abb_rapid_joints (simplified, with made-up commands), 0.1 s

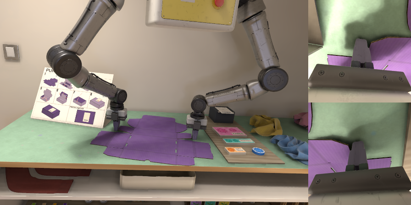R joints -20 28 -56 101 -2 -67 81, 79 -135 14, 0 0 -100, -34 -94 0, 0. L joints -3 40 -55 96 21 -62 32, 218 243 14, 0 0 -100, -34 -94 0, 0. Torso joints 752. Base. Camera -795 321 466, 93 -25 -29, -24 -97 7
T_ROB_R: MoveAbsJ [-19.9,28.0,-55.9,101.1,-2.3,-67.5,81.2], v10, fine, tool0;
T_ROB_R: g_MoveTo 0.0;
T_ROB_L: MoveAbsJ [-3.4,39.6,-54.9,96.4,20.9,-62.1,32.0], v10, fine, tool0;
T_ROB_L: g_MoveTo 0.0;
Set_torso [751.8];
Set_base [0.0,0.0,0.0];

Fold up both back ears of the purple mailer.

T_ROB_R: MoveAbsJ [-19.8,27.5,-56.0,101.0,-2.5,-67.7,81.2], v20, fine, tool0;
T_ROB_R: g_MoveTo 0.3;
T_ROB_L: MoveAbsJ [-3.6,39.3,-54.9,96.5,20.5,-62.3,32.3], v20, fine, tool0;
Set_base [0.1,0.1,0.0];
